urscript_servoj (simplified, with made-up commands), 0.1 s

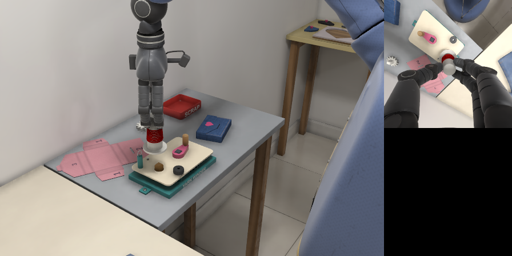R joints 134 7 -104 112 -65 37 73, 557 154 191, 0 0 -100, -56 83 0, 19, tips 0 -22 176, 15 21 178, -15 19 178. Torso joints 443. Camera -21 822 653, 50 -71 -49, -82 -58 1
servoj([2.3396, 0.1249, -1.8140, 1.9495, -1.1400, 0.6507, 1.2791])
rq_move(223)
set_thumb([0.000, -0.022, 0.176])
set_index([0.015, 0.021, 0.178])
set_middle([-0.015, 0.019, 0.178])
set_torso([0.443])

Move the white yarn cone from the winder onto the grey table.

servoj([2.3598, 0.0649, -1.8512, 1.8476, -1.1202, 0.6922, 1.0602])
rq_move(248)
set_thumb([0.000, -0.008, 0.171])
set_index([0.015, 0.009, 0.174])
set_middle([-0.015, 0.010, 0.175])
